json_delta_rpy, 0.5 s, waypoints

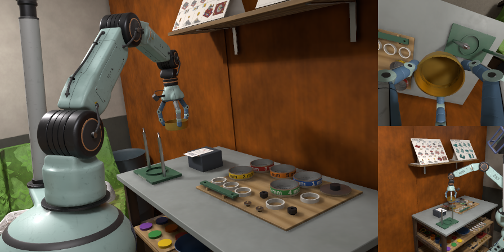R 465 377 243, 0 -1 -100, 26 97 -1, 89, tips 0 -55 147, 45 25 147, -45 25 146. Base. Camera -178 -878 498, 48 86 -19, 85 -50 -12

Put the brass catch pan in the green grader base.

{"arm": {"position": {"x": -51.8, "y": 106.7, "z": -3.9}, "rotation": {"roll": 0.1, "pitch": 0.3, "yaw": -13.2}, "grip": 0.52, "thumb": {"thumb_x": 0.0, "thumb_y": 15.5, "thumb_z": -1.1}, "index": {"index_x": -20.0, "index_y": -13.0, "index_z": -4.0}, "middle": {"middle_x": 20.0, "middle_y": -13.0, "middle_z": -3.0}}}
